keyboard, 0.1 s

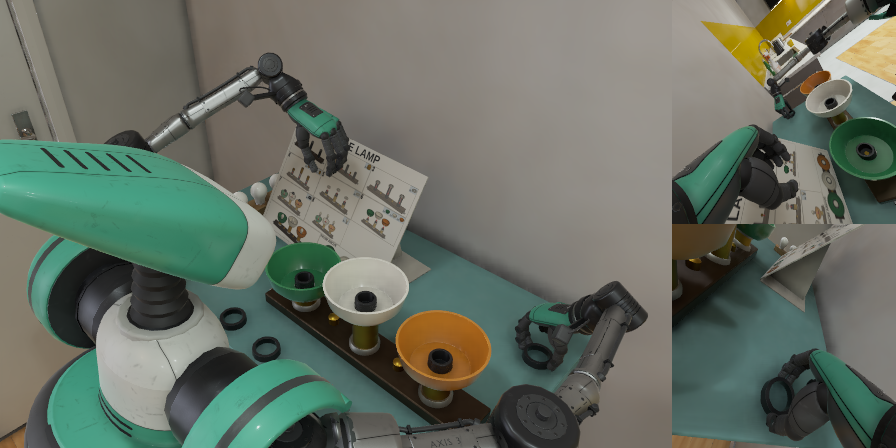R 372 802 720, 0 100 0, -50 0 87, 48, tips 15 13 124, 24 77 125, 6 76 125, -10 40 61, -21 40 55. L -37 550 996, 12 99 -8, -81 15 57, 27, tips 15 -25 125, 21 -68 125, 4 -67 125, -13 -68 122, -27 -71 109. Base. Camera 823, -1 57 82, 100 1 0

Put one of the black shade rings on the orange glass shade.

R> a5 r14 s2 q2 x15 little 0 1 -1 L> x1
